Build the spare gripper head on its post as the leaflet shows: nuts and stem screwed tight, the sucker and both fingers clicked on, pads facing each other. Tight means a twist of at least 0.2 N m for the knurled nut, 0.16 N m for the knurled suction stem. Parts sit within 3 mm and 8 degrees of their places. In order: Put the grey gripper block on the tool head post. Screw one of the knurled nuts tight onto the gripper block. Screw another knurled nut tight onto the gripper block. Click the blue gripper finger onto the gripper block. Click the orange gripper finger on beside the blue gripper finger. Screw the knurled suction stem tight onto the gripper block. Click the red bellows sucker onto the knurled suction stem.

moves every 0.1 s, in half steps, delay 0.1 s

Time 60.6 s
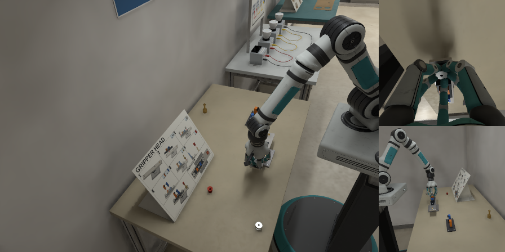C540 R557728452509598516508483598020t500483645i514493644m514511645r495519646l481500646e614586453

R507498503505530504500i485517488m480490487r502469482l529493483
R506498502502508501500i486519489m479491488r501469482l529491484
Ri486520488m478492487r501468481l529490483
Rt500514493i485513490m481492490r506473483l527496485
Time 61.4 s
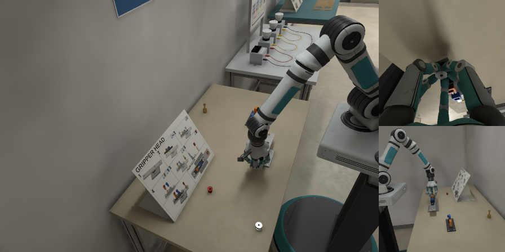C540 R557728452509598516530482594023t500481645i516492645m515510645r495520647l479500646e614586453

Ri500499499m500501499r499500499l500499499
Rt500498500i501499499m501502499r498502499l498499499
Rt500494500i506499500m503507500r493505500l495496500
Rt500492501i509500501m501509501r490506501l495493501
Rt500495501r487506501l497494501
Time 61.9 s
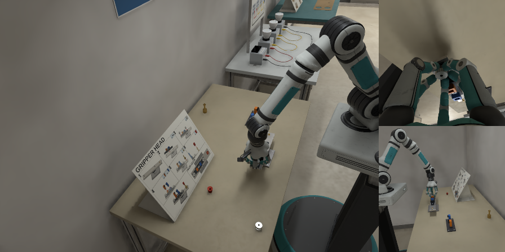C540 R557728452509598517530481593029t500476646i519490645m517515645r495520645l476498645e614586453

Rm499505502r486505502l499496501
Ri502501501m499503501r487506502l500498500
Rr488506502
Rr498501501l500499500
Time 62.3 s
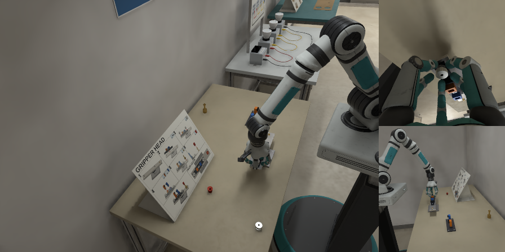C540 R558728452509598517530481593040t500473646i526491646m516521647r482524646l474493646e614586452

Rr501500501
R504496500t500498500i502499500m501502500r501501501l498499500
R504476500499496502500t500495500i505498500m503505500r499505501l495498500
R503448499497490501500t500492500i508497500m505507500r497507500l492497500
R502436490491476507500t500493500r498505500
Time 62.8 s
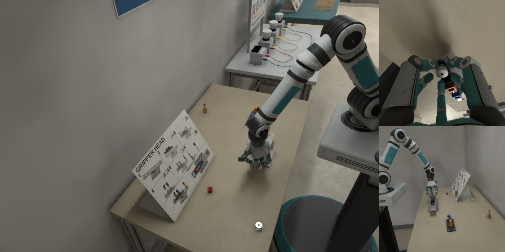C540 R558726452509598517529481594043t500471647i527491646m517523647r481524647l473492646e615585453

R500438478483464515500
R499450470479458520500
R497466463481456523500i501500500
R498478456486454527500
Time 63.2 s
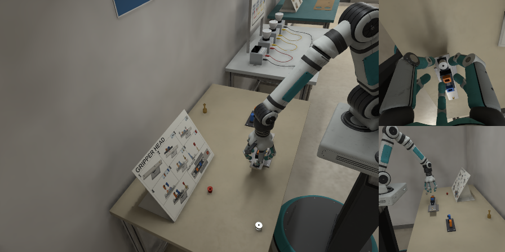C540 R557714447496600507507493600056t500464647i534489647m521529647r479529647l466489646e629577455

R497486452490452531500
R497492447496448533500
R494496442502444535500
R492502433509434531500
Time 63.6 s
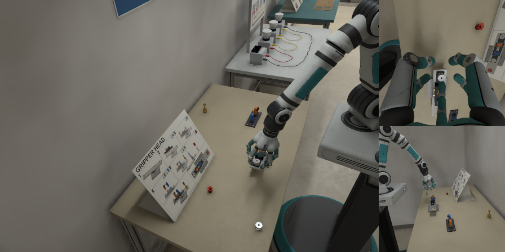C540 R555711435471596493466496594056t500464647i534489647m521529647r479529647l466489646e638574455

R489508423516426525500
R487514416519420518500
R487520416523418513500
R487524416526420506500
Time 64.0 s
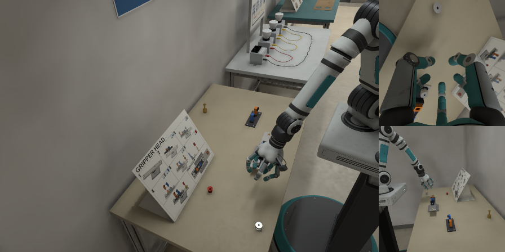C540 R552712420462591486428480566056t500464647i534489647m521529647r479529647l466489646e635575451

R487528416528420500500
R488532420529424492500
R489532427528432483500
R488534436526440478500
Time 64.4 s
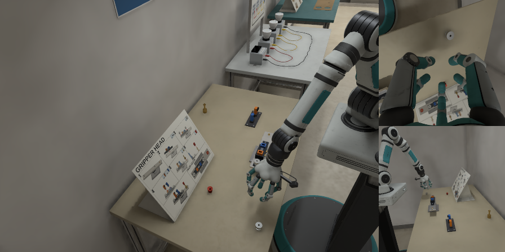C540 R549719402471594485404472509056t500464647i534489647m521529647r479529647l466489646e625581441

R488536442525444475500
R490540449519450477500
R492544454514456480500
R496544466509464486500
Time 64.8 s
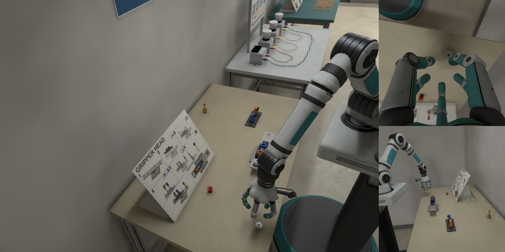C540 R547728388492600495407491464056t500464647i534489647m521529647r479529647l466489646e613593430

R498540482505472493500
R500526494503484497500
hold
hold
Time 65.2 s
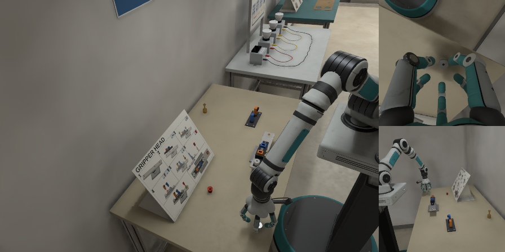C540 R546736384501600500417501445056t500464647i534489647m521529647r479529647l466489646e607602424

R502498501
hold
hold
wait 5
R510516497499498502500t500501500i499500500m499499500r501499500
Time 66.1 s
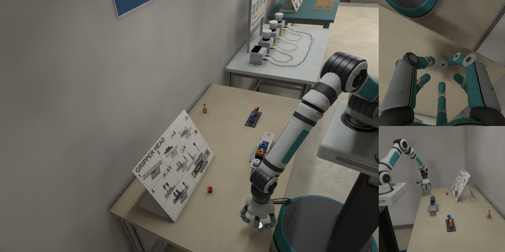C540 R546736383500600500416500445056t500464647i534489647m521529647r479529647l466489646e607602424

R515532495t500504500i496501500m497496500r503496500l503501500
R512534496500498500500t500505500i495502500l504501500
R504526500t500506500i495502500m497496500r503496500l506502500
R501514503t500507500i493502500m496495500r504494500l507502500
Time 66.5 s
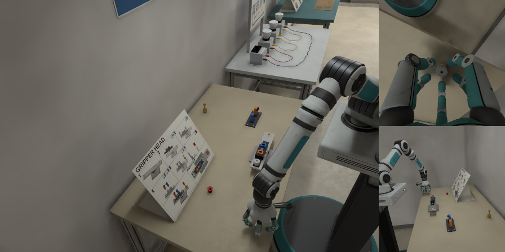C540 R548743382500600500417500444048t500468647i531490647m519526647r481526647l469490646e606604422

Rt500509500i491503500m495493500r505492500l509503500
Rt500510500i489503500m493491500r507491500l510503500
R502498501t500508500l509503500
Rt500504498i494502497m496495497r504495497l505502497
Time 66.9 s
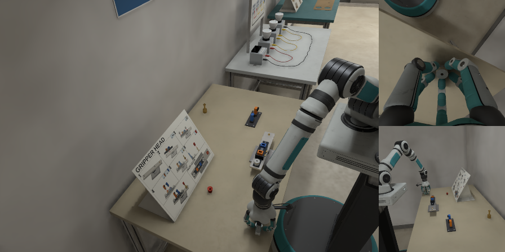C540 R547744383500600500417500444028t500479647i521493647m513518647r487518647l478493647e605606421

Rt500501500i498501500m499498500r501498500l501500500
Rt500502499i497501499m498497499r502497499l503501499
Rt500507497i492503496m494492496r506492496l509503496
Rt500511495i486505492m491487492r509488492l515505492
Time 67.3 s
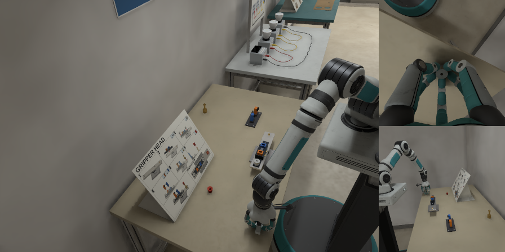C540 R547744383500600500417500444024t500480646i518494647m512516647r488516647l481494647e605606421

Rt500511495i485505492m490487491r510487491l515505492
hold
Rr509487492l514504493
Rm491487492
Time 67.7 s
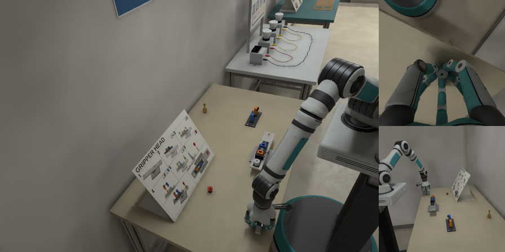C540 R547744383500600500417500444021t500482646i517494646m511515646r489515646l482495646e605606421

hold
R504494501500498500500
R504468506497490501500
R505440515497480503500
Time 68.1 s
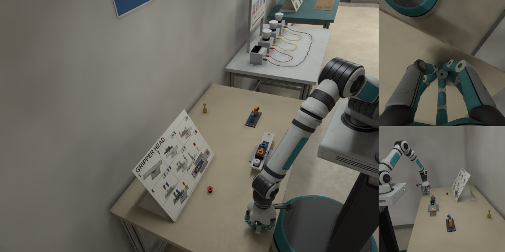C540 R548742383500600499419499441021t500482646i517494646m511515646r489515646l482494646e606604422

R513424539496466509500
R521424564494452517500
R526434583493446523500
R529446592496444528500
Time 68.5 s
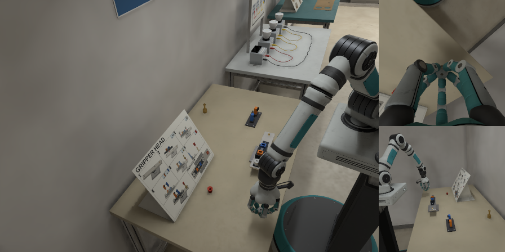C540 R550728392491599494438490422021t500482646i517494646m511515646r489515646l482494646e614592430

R529456597501440530500
R530460601507438531500
R531466604515436527500
R531470608522434521500
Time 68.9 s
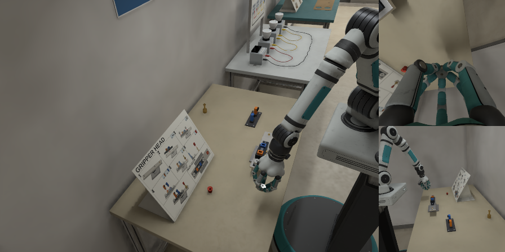C540 R556718414473596488482483403021t500482646i517494646m511515646r489515646l482494646e628579445

R530474610527432513500
R531478615531434510500
R531482615533436504500
R532484613533440498500
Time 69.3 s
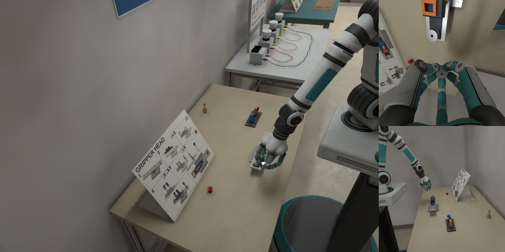C540 R562713438469595491532502405021t500482646i517494646m511515646r489515646l482494646e641573456

R529490610528444487500
R526494606523450479500t500511494i486506492m492487492r508487492l515503492
R525500608519454473500
R525506613514456469500
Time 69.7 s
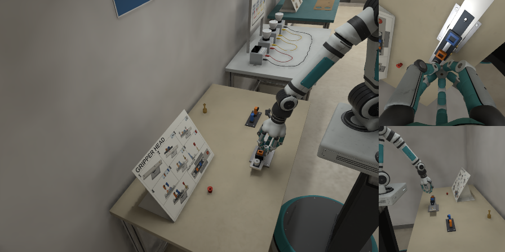C540 R569711461480598498568512428021t500482646i517494646m511515646r489515646l482494646e647572461

R525516608509460471500
R524530593504468478500
R518538569501476485500
R509542538501484492500
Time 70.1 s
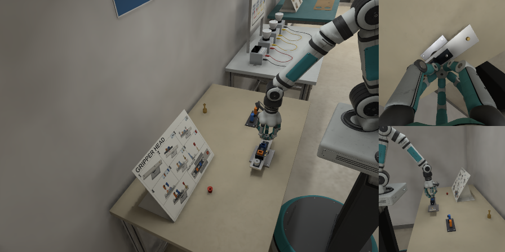C540 R574716482498600500586501449021t500482646i517494646m511515646r489515646l482494646e639574467

R505536515501490496500
R503518503
hold
hold
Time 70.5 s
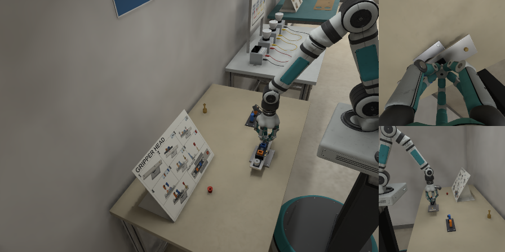C540 R575722485501600500589499455021t500482646i517494646m511515646r489515646l482494646e632576470

hold
hold
Rm493487492r508488492l514505492
hold
hold
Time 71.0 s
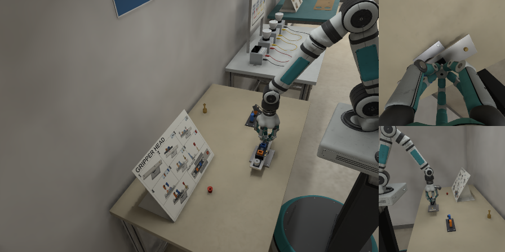C540 R575722485501600500589499455021t500482646i517494646m511515646r489515646l482494646e632576470

hold
R504504501499500502500
R504510501
R504512501
R502510501
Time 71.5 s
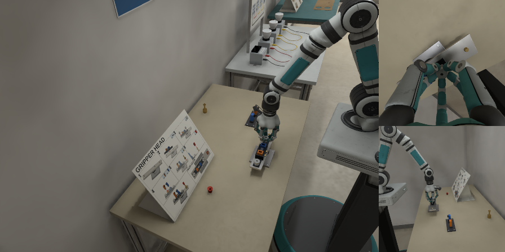C540 R575723486500600500589500455021t500482646i517494646m511515646r489515646l482494646e631577470

R502512501
R502512501502506501500
R504508501502542501500m492487492l514503493
R503506499500582500500
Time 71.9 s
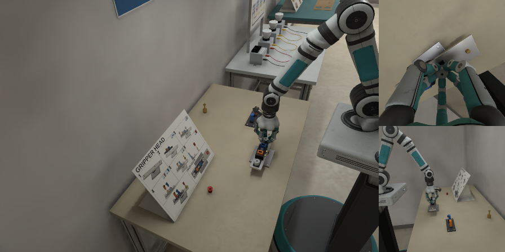C540 R575726486500600500588500453021t500482646i518494646m512515646r490515646l483495646e629578471

R503504499500600500500
R504498501500602500500
R504496501500576500500
R502492501500536500500i488509492m490489492r497482493l515502492
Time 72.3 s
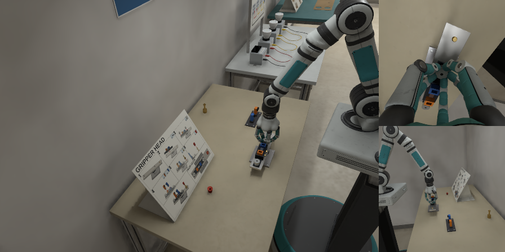C540 R575727485500600500541500409021t500482646i516492646m512514646r496518646l482495646e628578471

Rm491489492r492482494l516503491
hold
hold
R501496503496548500500t500512494i489509493m493488493r493481494
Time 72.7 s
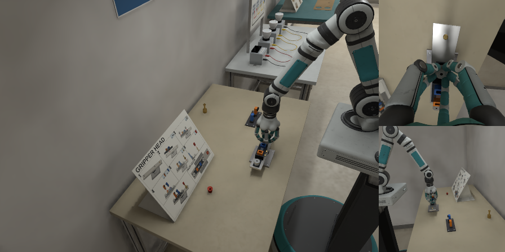C540 R575726485499600499526500403020t500482646i516493646m511515646r497518645l481494647e629578471

R501498503487596501500
R500500504483614500500
R502502505484614498500
R502500505482612495500t500511494m493487492r498480492
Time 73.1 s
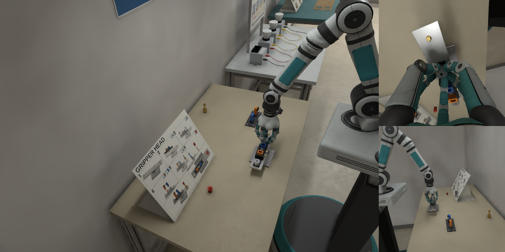C540 R575727485496600492472491405021t500482646i517495646m511515647r494518647l482493647e629578473

R500500504479612492500
R500502504483608489500i488504493r500480491l515506492
R500502504489604485500
R500500504489600483500
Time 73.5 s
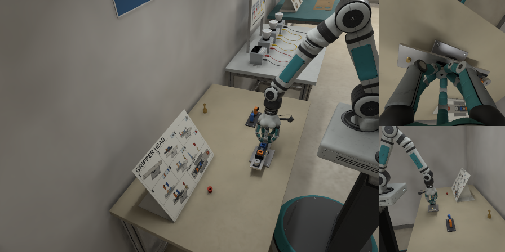C540 R575727485492598484410486458021t500482646i517497646m511515647r492518647l482493646e630578475

R500500504489600483500
R502502505489602483500
R503502503489604483500t501511494i487504492l514507492
R503500503489606483500
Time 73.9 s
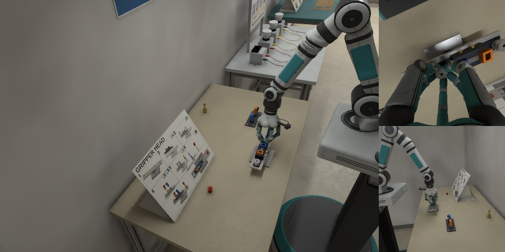C540 R575727485492598484409499541021t500481646i518495647m512514646r493517646l482493646e629578476

R505500504489606483500
R506500502489604483500t501512494i486505492m492490493r498482493
R506500502489604483500
R506500502490606481500
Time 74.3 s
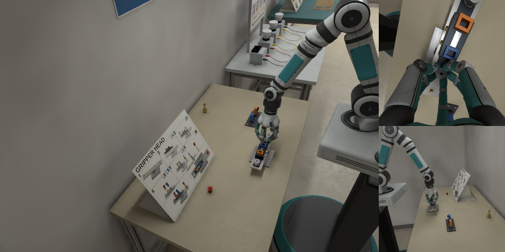C540 R575727486491598483466513593020t500480647i517494647m511513646r493516645l482493646e629578476

R506500500490606481500t501513493m492492495r498484495
R504500500489606483500
R505500498489606483500t501514492i487505492m494493495l515509491
R505500498488604482500
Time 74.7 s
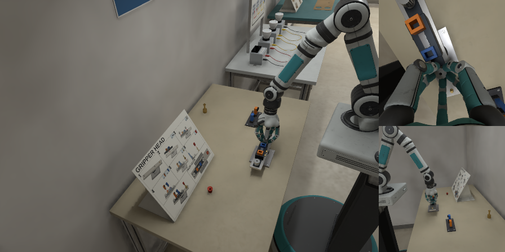C540 R575727486491598484535518592020t500480647i516494646m510512645r491515646l480492647e629578476

R505500498488604482500
R505500498489606483500i489503494m496493497r501483493
R503500497489606483500
R503498497489600483500t501511495i492502496m497494498r504488494l513508493
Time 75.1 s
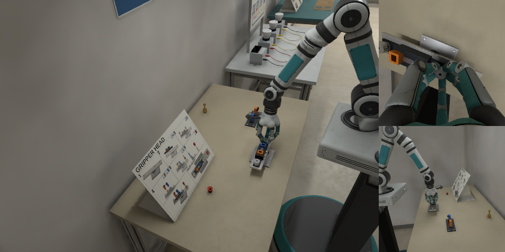C540 R575727486491598483595513528020t500481647i515495645m509513645r490516647l480492647e629578476

R503494497494566489500t500504499i497501499m499497499r500494498l505503498
R501490496497520497500t500499500i501500500m500500499r500499500l500499500
R501490498502466507500m500500499r499500500l500499500
R501490498505420515500t500499499i500500499l499499499
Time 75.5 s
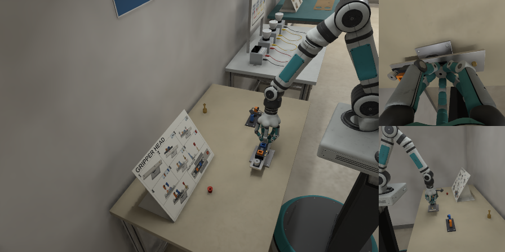C540 R575726486492598483599507490022t500480647i517494646m510514646r490517647l479493648e630578476

R503490499508400518500m500500499r499500499l498499500
R502494501510396519500t500497500i500498499m501501499r498502499l497499500
R502498501510396519500t500496500i502498499m502501498r498503499l496499500
R502500501508396518500m502502499r498503500
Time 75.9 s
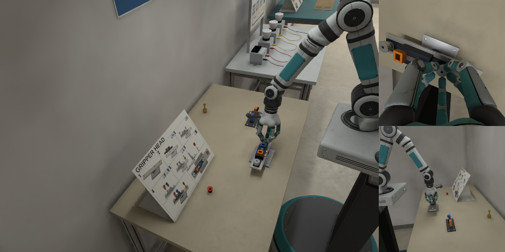C540 R575725486491598483582517554025t500478646i518494645m510516645r488517647l478492647e631577475

R502498501508396518500i502499500m501501500
R504498501508396518500i503499501m501502501r498502500
R504498501508398518500i503499501m502502502l500501500
R504498501510398519500i503500501m502502502
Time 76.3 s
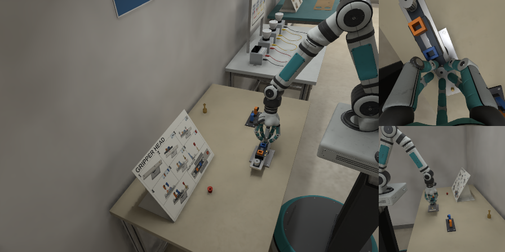C540 R575725486492598483517519597031t500475646i521493645m512518644r486520646l475491647e631577475

R502498501510396519500i502500501r499500500
R503498499511396517500m501501501
R502500501509398516500
R504500501508398518500
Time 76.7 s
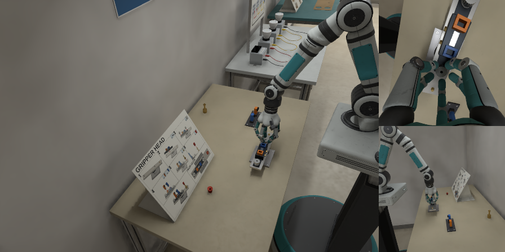C540 R575725486492598483442509581034t500475646i523492646m514520646r485521646l475492647e631577475

R504498501508396518500i501500500m501501500
R503498499510396519500
R502498501510398519500
R504498501510398519500
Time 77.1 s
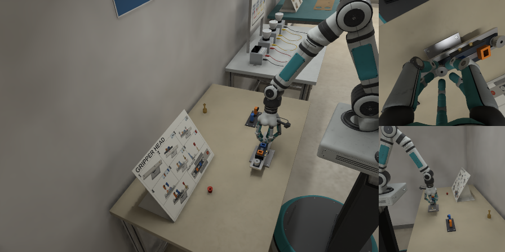C540 R575725486491598483402494518034t500475646i524492646m515520646r485521646l475492647e631577475

R504498501511396517500
R502498501511396517500
R502498501508398518500
R502498501508398518500
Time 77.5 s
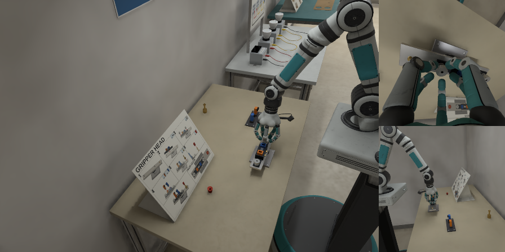C540 R575725486491598484419484443035t500475646i524492646m515521646r485521646l475492647e631577475

R504498501510396519500
R504498500510396519500
R504500500511398517500
R502502501509398516500
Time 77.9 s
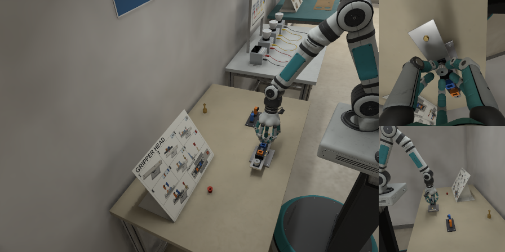C540 R575725486491598483485482403035t500475646i524492646m515521646r485521646l475492647e631577475

R502506501508400518500
R502506501508424514500
R504504501504464506500
hold
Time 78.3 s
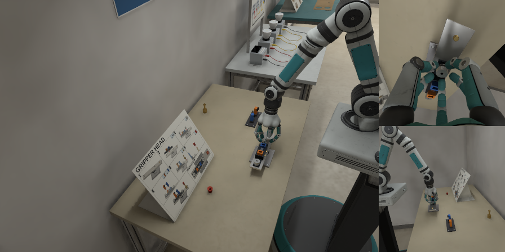C540 R575726486491598483552490415035t500475646i524492646m515521646r485521646l475492647e630578476

hold
R502498501499500502500
hold
hold
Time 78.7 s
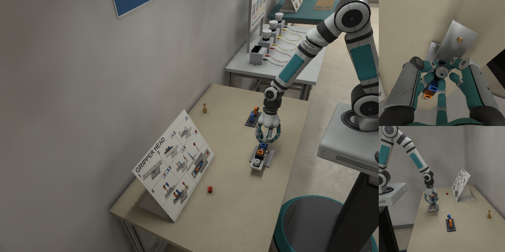C540 R575727486491598483556491418035t500475646i524492646m515521646r485521646l475492647e630578476

hold
Rt500503500i497501500m498498500r502498500l504501499
R504500500501500498500t500505500i494502500m496495500r504495500l506502499
Ri496501500m497496500r505493500l505502500
R504500501498508499500t500505500i496501500m497496500r503496500l504501500
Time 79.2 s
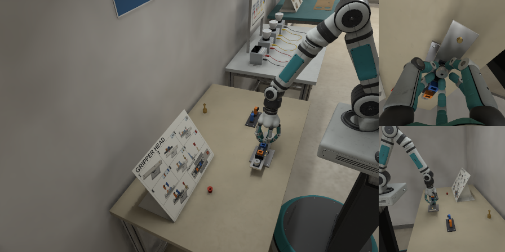C540 R575727486491598483556491417030t500477647i522493646m514519647r486519646l478493646e630578476

R504500501494544493500t500505500i496501500m497496500r499500500l504501500
R504500501492582486500t500499500i496501500r499500499l502501500
R502500501492600482500t500503498i496501498m497496498r504494497l505502498
R503500499490604481500t500507496i492503495m494491494r508488494l511503494
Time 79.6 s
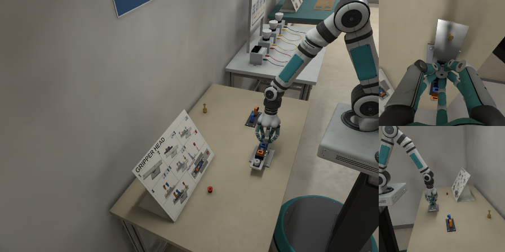C540 R575727486491598483517485403025t500480647i518494647m511516648r487518647l480494647e629578476

R502500501490606481500t500512494i487505492m490487490r511484491l516504491
R504500501490606481500m489489491
R504498501492604482500t500510495r509486492l514503493
R504498501491604484500i488506492m488489491r508486492l513502493
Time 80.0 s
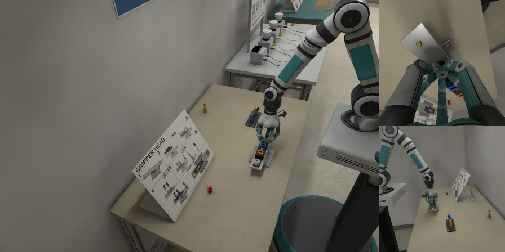C540 R575727486492598483449481416022t500482646i517494646m512515647r490516646l482495646e629578476

R502498501489606483500
R502498501490606481500
R502498501490604481500i487506492m487489490r507486492l512501494
R503498499489604483500
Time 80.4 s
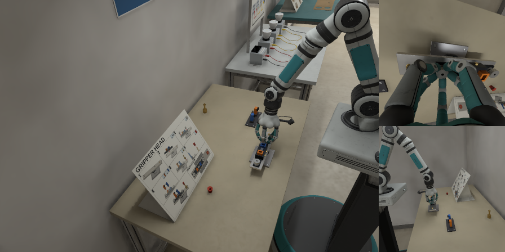C540 R575727486491598484401489488022t500481646i518494646m513515647r490516646l483495645e629578476

R504498501489606483500i486507491m486490490r506487493l511501495
R504498501488606482500
R504498501488604482500t500511494m486490491r507489494
R504498501489602483500
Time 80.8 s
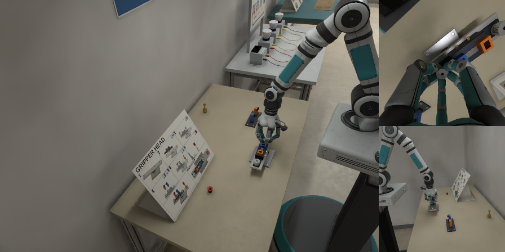C540 R575727486491598484416501555021t500481647i519494646m512515646r489514645l484493645e629578476

R503498499489600483500i485505491r508491495l510504495
R502498501489600483500
R502498501489600483500
R502498501489600483500m489491493r509492495
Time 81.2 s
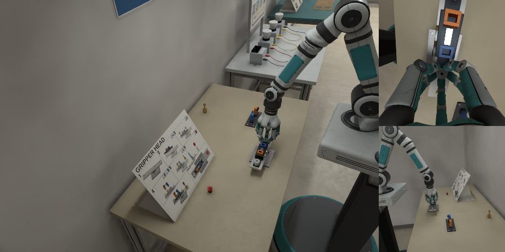C540 R575727486491598484478514596021t500481647i519494646m511514646r489513645l483493646e629578476

R504498501489600483500
R504498501489602483500
R503498499489604483500i485504492r510493495l512506494
R503498499489606483500
